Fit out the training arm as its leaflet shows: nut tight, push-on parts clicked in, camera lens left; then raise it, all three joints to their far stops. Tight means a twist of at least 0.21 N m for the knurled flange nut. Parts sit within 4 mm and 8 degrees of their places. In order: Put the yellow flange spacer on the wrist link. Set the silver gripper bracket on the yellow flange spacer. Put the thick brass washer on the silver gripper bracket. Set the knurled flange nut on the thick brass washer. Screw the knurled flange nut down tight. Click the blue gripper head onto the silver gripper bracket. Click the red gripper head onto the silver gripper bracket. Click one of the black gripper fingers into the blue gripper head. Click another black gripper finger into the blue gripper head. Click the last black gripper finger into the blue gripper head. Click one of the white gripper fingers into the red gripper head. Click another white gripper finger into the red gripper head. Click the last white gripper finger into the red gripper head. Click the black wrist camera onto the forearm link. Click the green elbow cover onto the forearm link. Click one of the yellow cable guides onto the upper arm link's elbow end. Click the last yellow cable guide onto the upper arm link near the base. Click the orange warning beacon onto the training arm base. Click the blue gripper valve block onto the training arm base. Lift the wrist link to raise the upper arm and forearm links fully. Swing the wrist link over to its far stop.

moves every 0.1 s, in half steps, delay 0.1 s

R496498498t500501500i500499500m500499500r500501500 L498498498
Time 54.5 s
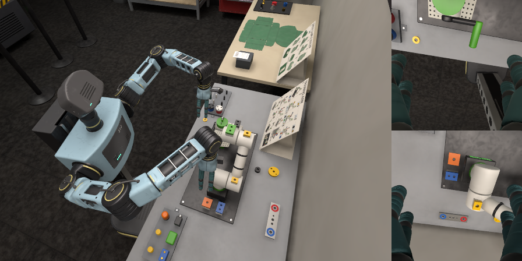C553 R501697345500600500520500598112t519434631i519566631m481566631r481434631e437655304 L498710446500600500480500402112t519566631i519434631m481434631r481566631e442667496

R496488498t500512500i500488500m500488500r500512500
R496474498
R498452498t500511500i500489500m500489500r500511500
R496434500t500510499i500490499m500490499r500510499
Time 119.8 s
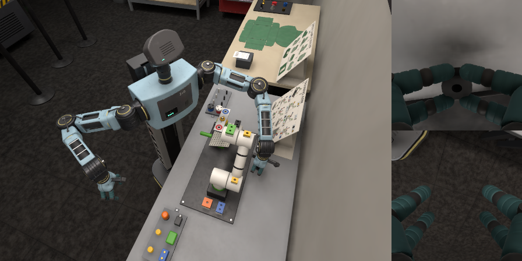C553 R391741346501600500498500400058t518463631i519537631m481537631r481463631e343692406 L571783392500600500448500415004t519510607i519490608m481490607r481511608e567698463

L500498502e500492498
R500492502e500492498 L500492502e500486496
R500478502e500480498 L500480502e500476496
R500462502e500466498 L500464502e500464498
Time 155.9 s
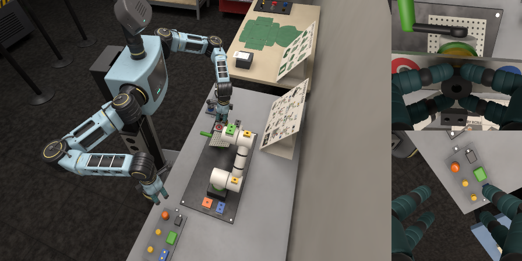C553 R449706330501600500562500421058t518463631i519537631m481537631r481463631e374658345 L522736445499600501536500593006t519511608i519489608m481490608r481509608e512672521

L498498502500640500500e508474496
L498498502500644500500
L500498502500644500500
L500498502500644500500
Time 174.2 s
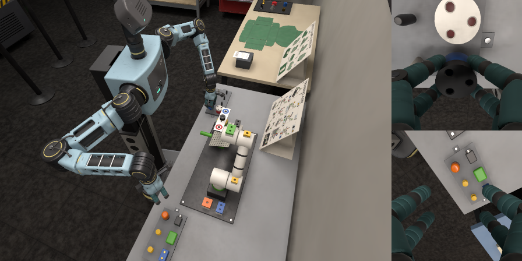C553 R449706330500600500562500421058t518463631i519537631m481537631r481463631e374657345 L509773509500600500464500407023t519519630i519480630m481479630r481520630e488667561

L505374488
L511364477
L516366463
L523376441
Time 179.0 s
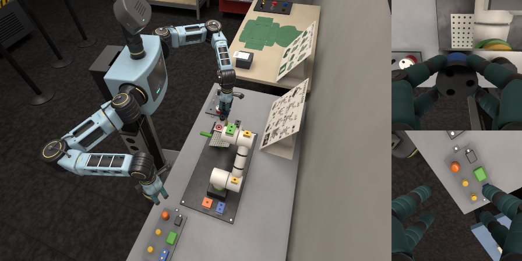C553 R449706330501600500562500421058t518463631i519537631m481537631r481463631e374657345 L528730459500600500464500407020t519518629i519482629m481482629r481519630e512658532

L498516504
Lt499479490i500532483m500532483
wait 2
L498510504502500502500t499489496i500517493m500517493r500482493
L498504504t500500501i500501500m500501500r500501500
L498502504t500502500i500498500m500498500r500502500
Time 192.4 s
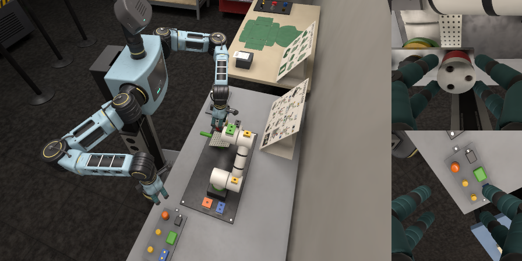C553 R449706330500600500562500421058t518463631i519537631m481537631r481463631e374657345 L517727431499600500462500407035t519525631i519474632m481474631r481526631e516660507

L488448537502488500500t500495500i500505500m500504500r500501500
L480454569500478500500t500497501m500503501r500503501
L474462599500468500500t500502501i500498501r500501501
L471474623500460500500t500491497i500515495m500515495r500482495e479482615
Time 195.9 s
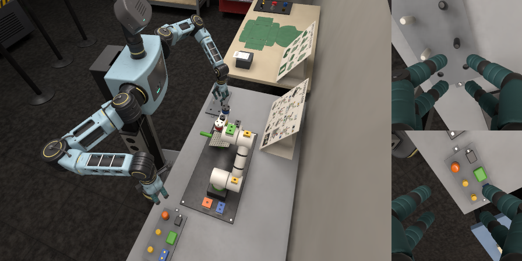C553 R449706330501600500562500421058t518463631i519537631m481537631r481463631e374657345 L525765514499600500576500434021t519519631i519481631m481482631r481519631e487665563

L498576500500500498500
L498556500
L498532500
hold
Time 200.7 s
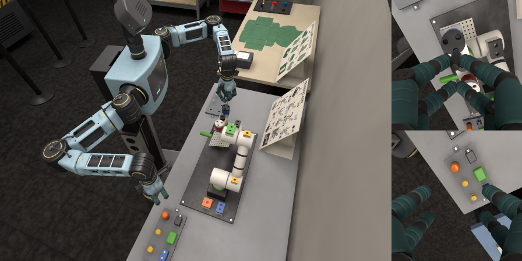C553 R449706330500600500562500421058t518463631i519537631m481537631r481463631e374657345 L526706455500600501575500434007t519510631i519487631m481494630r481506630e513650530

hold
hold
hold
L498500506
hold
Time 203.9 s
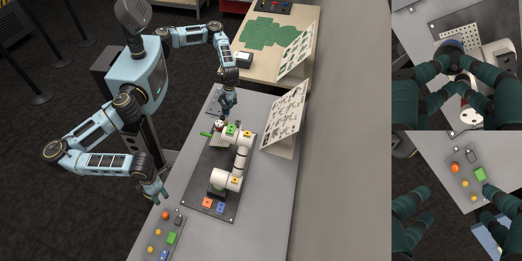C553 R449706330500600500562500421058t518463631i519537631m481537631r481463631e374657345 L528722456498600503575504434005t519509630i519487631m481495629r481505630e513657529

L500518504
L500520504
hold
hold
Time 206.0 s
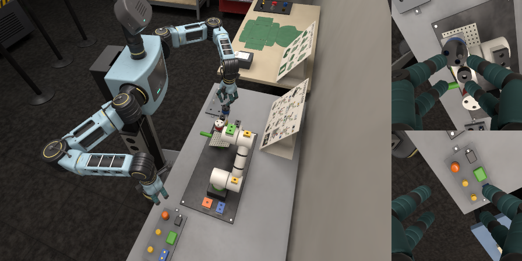C553 R449706329500600500562500421058t518463631i519537631m481537631r481463631e374657345 L528711459498600503576503435021t518519631i519481631m481482631r481518631e513653531

L486498613
L489524628500500500500
L495546628500500500500
L501566622500500500500
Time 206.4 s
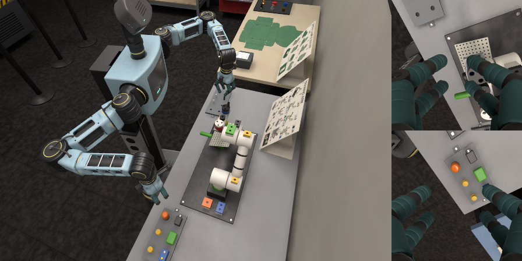C553 R449706330501600500562500421058t518463631i519537631m481537631r481463631e374657345 L526711477499600502576502434021t518519631i519481631m481481631r481518631e505652546

L506580614
L508592607500500498500
L508598601
L509602597500500498500
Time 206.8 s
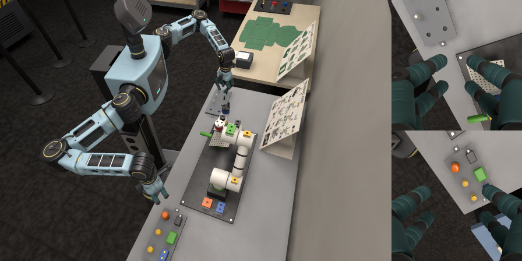C553 R449706330500600500562500421058t518463631i519537631m481537631r481463631e374657345 L528725495499600501576502435021t518519631i519481631m481481631r481518631e493655559

L509604593
L509604593498500498500
L507604593
L505604594
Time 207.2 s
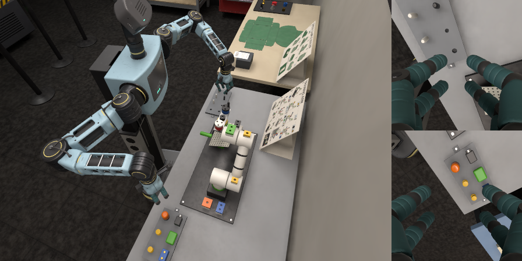C553 R449706330501600500562500421058t518463631i519537631m481537631r481463631e374657345 L530743511499600500576501435021t518519631i519481631m481481631r481518631e486659565

L501594590
L497580582500500496500
L496556562
L498532538
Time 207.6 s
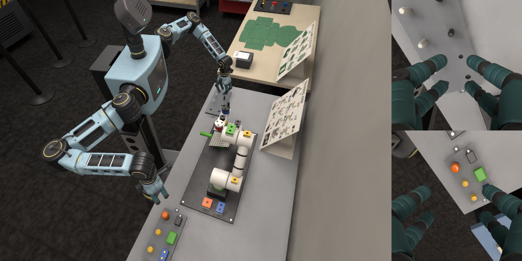C553 R449706330501600500562500421058t518463631i519537631m481537631r481463631e374657345 L530758525499600500576500435021t518519631i519481631m481481631r481518631e482661567

hold
hold
hold
hold
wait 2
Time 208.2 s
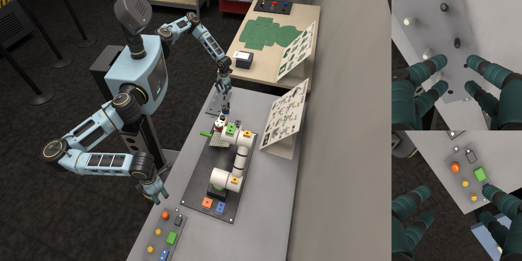C553 R449706330500600500562500421058t518463631i519537631m481537631r481463631e374657345 L530761529500600500576500435021t518519631i519481631m481481631r481518631e481662567

L498498498
hold
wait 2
L498528500e519502489
L500558500e529516480
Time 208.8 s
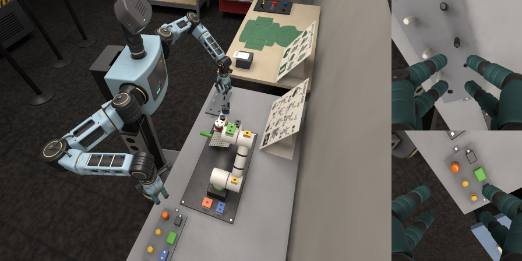C553 R449706330500600500562500421058t518463631i519537631m481537631r481463631e374657345 L530761528500600500576500435021t518519631i519481631m481481631r481518631e481662567

L500582500
L500588500
L498574500
L498556500
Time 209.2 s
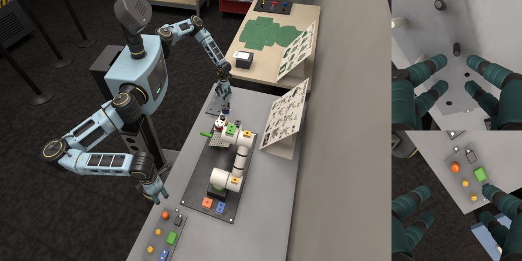C553 R449706330500600500562500421058t518463631i519537631m481537631r481463631e374657345 L530772528500600500576500435021t518519631i519481631m481481631r481518631e486666563

L498532500
hold
L498504502500500500500
Lt500496500i500505500m500505500r500495500
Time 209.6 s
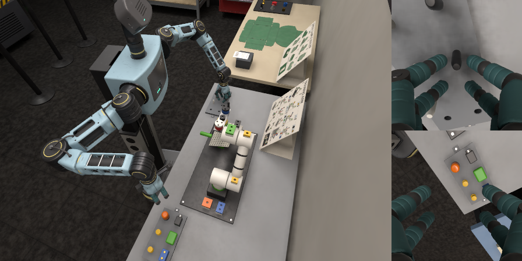C553 R449706330500600500562500421058t518463631i519537631m481537631r481463631e374657345 L530780528500600500576500435021t518519631i519481631m481481631r481518631e488669560

hold
L498498500t500496500m500505500r500495500
Lt500496500i500505500m500505500r500495500
Lt500496500i500505500m500505500r500495500
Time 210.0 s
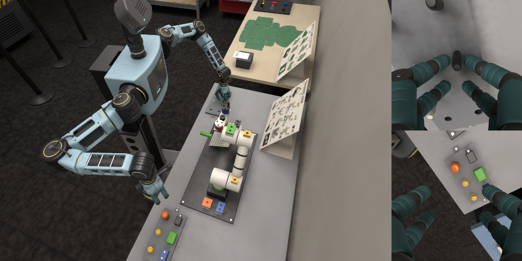C553 R449706330500600500562500421058t518463631i519537631m481537631r481463631e374657345 L530780528500600500576500435014t518515631i519485631m481486631r481514631e488669560

Lt500496500i500505500m500505500r500495500
Lt500501500i500499500m500505500r500495500
Li500499500m500505500r500495500
Lt500499500i500502499r500497500
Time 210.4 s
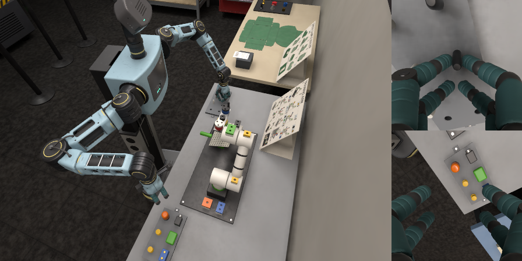C553 R449706330500600500562500421058t518463631i519537631m481537631r481463631e374657345 L530780528500600500576500435010t518513631i519487632m481491631r481509631e488669560

Lt500495499i500508498m500504498r500496498
Lt500492497i500513495m500509495r500492495
Lt500490496i500515493m500512493r500488493
Li500514494m500511494r500489494
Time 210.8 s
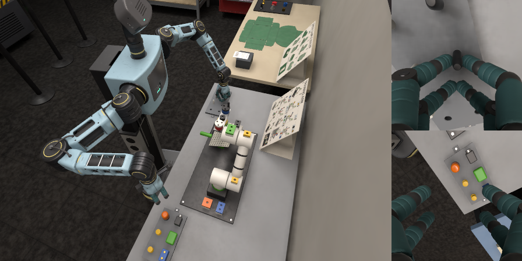C553 R449706330500600500562500421058t518463631i519537631m481537631r481463631e374657345 L530780528500600500576500435008t518512631i519488631m481494631r481506631e488669560

Li500514494
hold
hold
L498484500
L498468500
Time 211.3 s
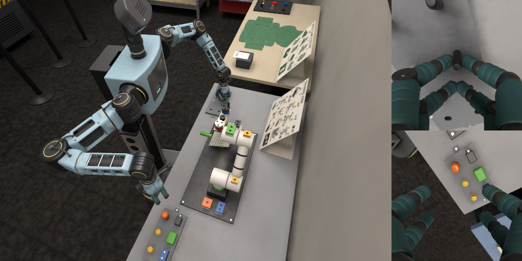C553 R449706330500600500562500421058t518463631i519537631m481537631r481463631e374657345 L530780528500600500576500435007t518512631i519489631m481494630r481506630e488669560

L498452494500504500500
L495440484500508500500
L490424461500516500500
L483410439500524500500
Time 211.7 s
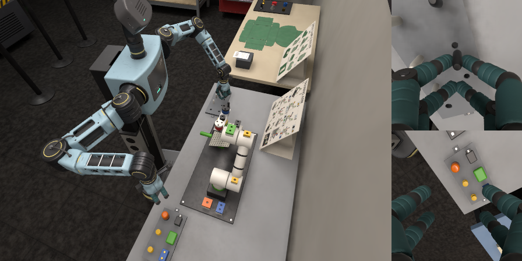C553 R449706330500600500562500421058t518463631i519537631m481537631r481463631e374657345 L530772527500600500574500433007t518512631i519489631m481494630r481506630e486666563

L482398421500532500500
L481394411500536500500
L479394407500538502500
L477396403500540502500
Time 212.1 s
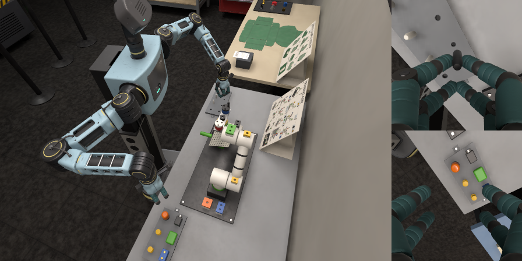C553 R449706330500600500562500421058t518463631i519537631m481537631r481463631e374657345 L527755514501600500561500421007t518512631i519489631m481494630r481506630e485662565

L478396401500542502500e535480478
L480398399500542502500e544478472
L480398397500544502500e552476463
L480400397500544502500
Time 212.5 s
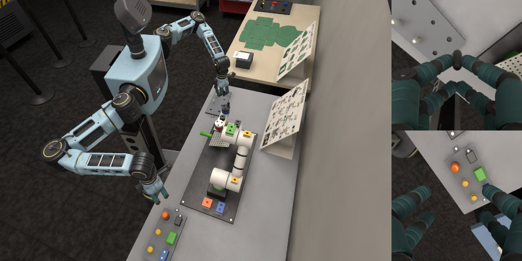C553 R449706330500600500562500421058t518463631i519537631m481537631r481463631e374657345 L524738497501600500540500409007t518512631i519489631m481494630r481506630e489659562

L480400397500542502500
L480400397500540500500
L480402395500538500500
L480404397498536500500
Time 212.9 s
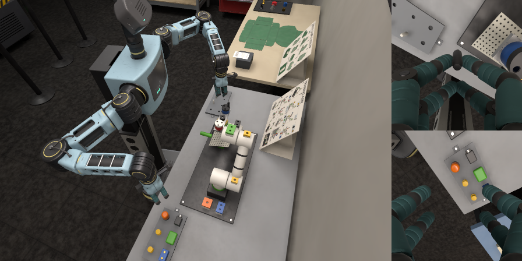C553 R449706330500600500562500421058t518463631i519537631m481537631r481463631e374657345 L521721480501600500517500402007t518512631i519489631m481494630r481506630e499655554

L481416411498530502500
L484432429498524502500
L489456455
hold
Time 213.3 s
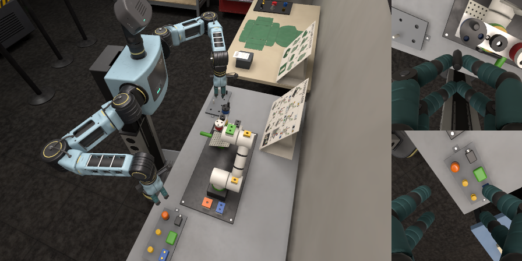C553 R449706330500600500562500421058t518463631i519537631m481537631r481463631e374657345 L518707465500600500500500400007t518512631i519489631m481494630r481506630e508651542

L496492496500502500500
hold
hold
hold
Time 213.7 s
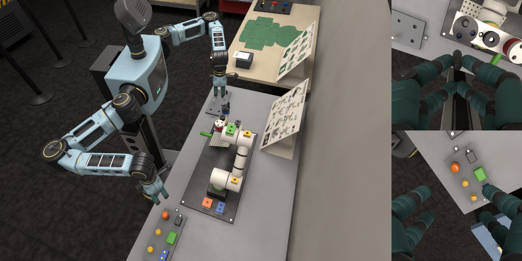C553 R449706330500600500562500421058t518463631i519537631m481537631r481463631e374657345 L518706463500600500499500400007t518512631i519489631m481494630r481506630e509649539

hold
hold
hold
L500500504
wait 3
L506516498
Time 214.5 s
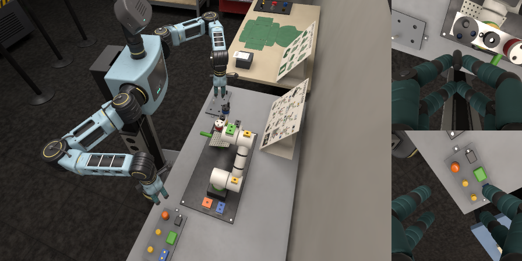C553 R449706330500600500562500421058t518463631i519537631m481537631r481463631e374657345 L518706463500600500499500400007t518512631i519489631m481494630r481506630e509649539

L514532497500500502500
L516548495e507514488
L512552499
L508546500
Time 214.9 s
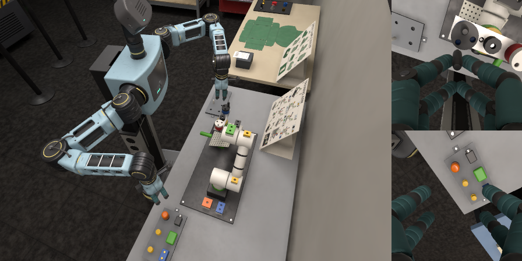C553 R449706330500600500562500421058t518463631i519537631m481537631r481463631e374657345 L520711462499600500499500400007t518512631i519489631m481494630r481506630e510651538

L502534502
L500520502
hold
hold
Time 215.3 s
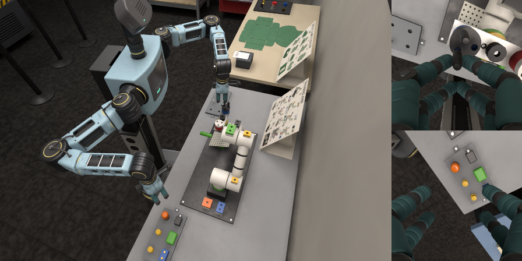C553 R449706330501600500562500421058t518463631i519537631m481537631r481463631e374657345 L521717462499600500499500400007t518512631i519489631m481494630r481506630e510653538

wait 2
Lt500485493i500523488m500519489r500481489
L498500502t500478488i500533479m500529480r500471480
L498502502502500500500t500476486i500535476m500531477r500469477
L498506502i500535476
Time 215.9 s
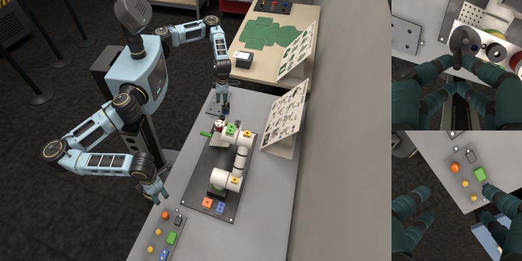C553 R449706330500600500562500421058t518463631i519537631m481537631r481463631e374657345 L521717462499600500499500400006t518511630i519489631m481495630r481505630e510654538

L498510502t501477487
L498512502t501478488i500536475
L498512502
L498512502
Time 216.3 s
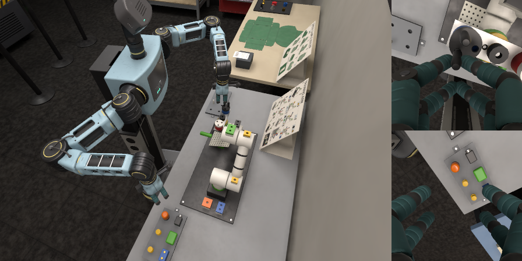C553 R449706330500600500562500421058t518463631i519537631m481537631r481463631e374657345 L521719462499600501499501400005t519510630i519489631m481495630r481505629e510654537

L498512502
L498512502
L500514502
L500512502
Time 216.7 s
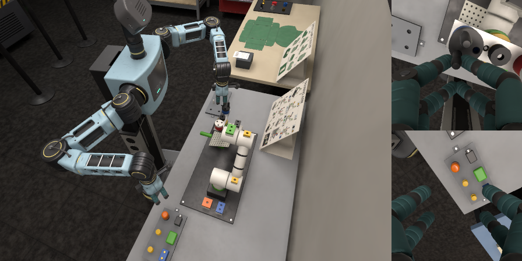C553 R449706330501600500562500421058t518463631i519537631m481537631r481463631e374657345 L521721462499600501499501400005t519510630i519489631m481495630r481505629e510655537

L500510502
hold
hold
hold
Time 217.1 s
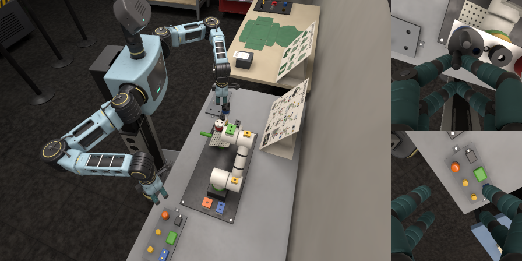C553 R449706330501600500562500421058t518463631i519537631m481537631r481463631e374657345 L521722462499600501499501400005t519510630i519489631m481495630r481505629e510655537

L500510502t500474485i500540469m500535471r500465471
L500514502t500473484i500541467m500536469r500464470
L500518504r500464469
L502520502
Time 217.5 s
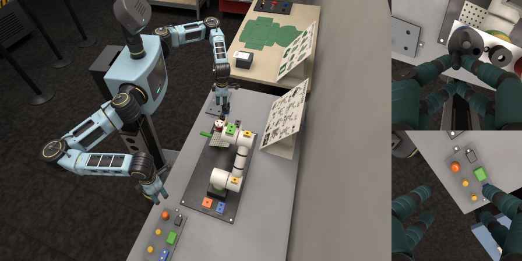C553 R449706330501600500562500421058t518463631i519537631m481537631r481463631e374657345 L521722462500600501499501400005t519510630i519490631m481495629r481505629e510656537

L502522502m500536469
L502526502t500473483i500541468
L502526502
hold
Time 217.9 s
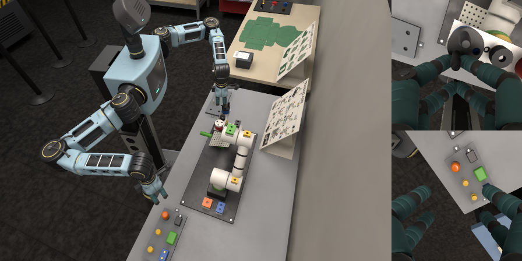C553 R449706330501600500562500421058t518463631i519537631m481537631r481463631e374657345 L521723462501600501499501400004t519509629i519489631m481495629r481505629e510656536

hold
hold
hold
L504510502t500487494i500525487m500521487r500479487
L504504502t500501500i500501500m500499500r500499500
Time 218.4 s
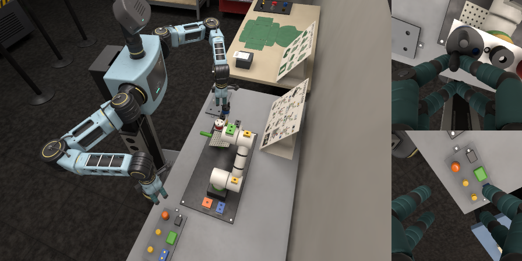C553 R449706330501600500562500421058t518463631i519537631m481537631r481463631e374657345 L521724462501600501499501400004t519508628i519488631m481495629r481505629e510656536

Lt500502500i500498500m500498500r500502500
L502504502t500504500i500496500m500496500r500504500
Lt500507501i500496499m500491500r500510500
Lt500510502i500496499m500491500r500510500
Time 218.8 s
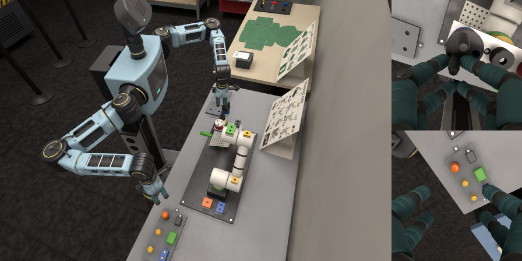C553 R449706330500600500562500421058t518463631i519537631m481537631r481463631e374657345 L521724462499600501499501400010t519511628i519485632m481492630r481507630e510657536

Lt500507503m500492501r500509501
Lt500502502i500499500m500495501
Lm500497501r500503501
L500498502t500499500
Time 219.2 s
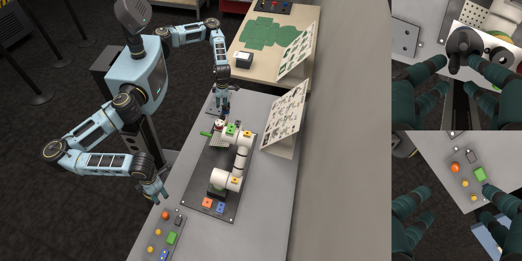C553 R449706330501600500562500421058t518463631i519537631m481537631r481463631e374657345 L521724462499600501499501400022t519519631i519481631m481484631r481517630e510657536

L500484502
L498468502m500499500
L498450502
L498440504
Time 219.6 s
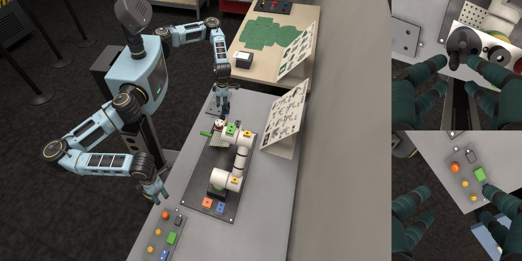C553 R449706330500600500562500421058t518463631i519537631m481537631r481463631e374657345 L521721462499600501499501400021t519518631i519481631m481482631r481518631e510656537

L503442514500502500500
L510450531500504500500
L518466563500506500500
L527482596500508500500
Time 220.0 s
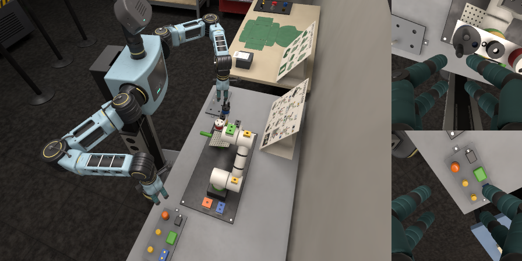C553 R449706330500600500562500421058t518463631i519537631m481537631r481463631e374657345 L522712465499600501497501400021t519518631i519481631m481482631r481518631e509652539

L529506620500512500500
L527524630500512500500e431502588
L521544629500514500500
L517556625500514500500
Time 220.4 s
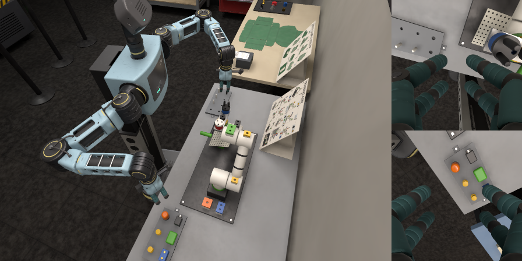C553 R449706330501600500562500421058t518463631i519537631m481537631r481463631e374657345 L527713484499600500491500400021t519518631i519481631m481482631r481518631e500652553

L513568621500514500500
L509574617502514498500
L506582614502516498500
L504586612502516498500
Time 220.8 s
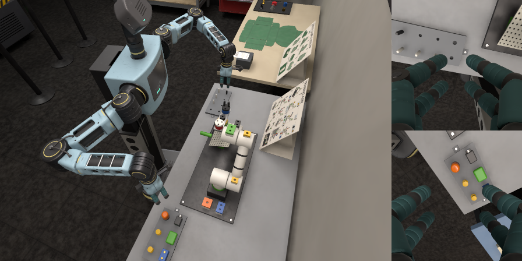C553 R449706330500600500562500421058t518463631i519537631m481537631r481463631e374657345 L530724504499600500483499401021t519518631i519481631m481482631r481518631e488654564

L502590610500516498500
L502592606500514498500
L502592604500514498500
L504592604500514498500
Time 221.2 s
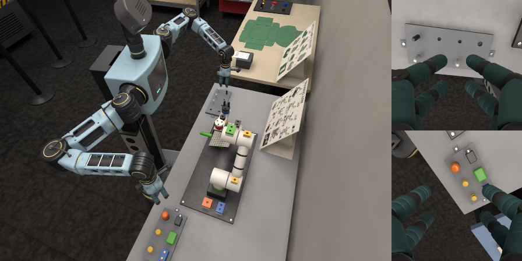C553 R449706330501600500562500421058t518463631i519537631m481537631r481463631e374657345 L531740522499600499474499403021t519518631i519481631m481482631r481518631e479656569

L506592605500514500500
L510588605500512498500
L513574595502510498500
L514558579
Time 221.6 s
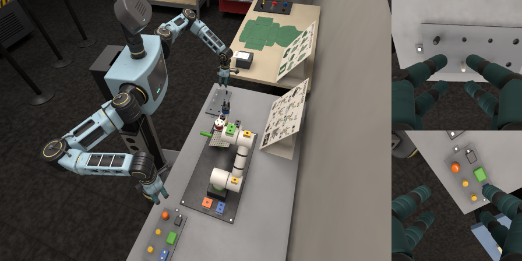C553 R449706330501600500562500421058t518463631i519537631m481537631r481463631e374657345 L532755539499600499467499406021t519518631i519481631m481482631r481518631e476658570

L511534551502504498500
hold
L502504508
hold
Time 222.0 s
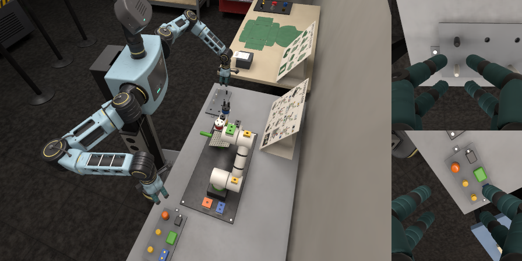C553 R449706330500600500562500421058t518463631i519537631m481537631r481463631e374657345 L534761548499600500464499407021t519518631i519481631m481482631r481518631e477660569

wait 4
L498498498
hold
L498498498
hold
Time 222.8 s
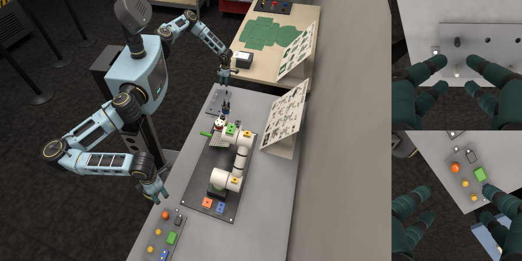C553 R449706330500600500562500421058t518463631i519537631m481537631r481463631e374657345 L534761548500600500464500407021t519518631i519481631m481482631r481518631e477660569

hold
L500528498
L500558498e531516482
L500582498
